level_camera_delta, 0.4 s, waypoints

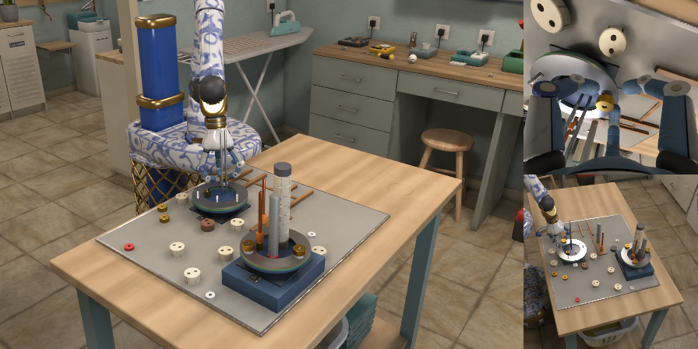R -106 647 1265, 8 98 -20, 79 5 61, 36, tips 0 -25 133, 22 13 133, -20 19 132. Base. Camera 1538, 1 45 90, 100 -1 0

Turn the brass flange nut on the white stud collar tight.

R522501495500501500499t500500500i500500500m498494500 B500500500
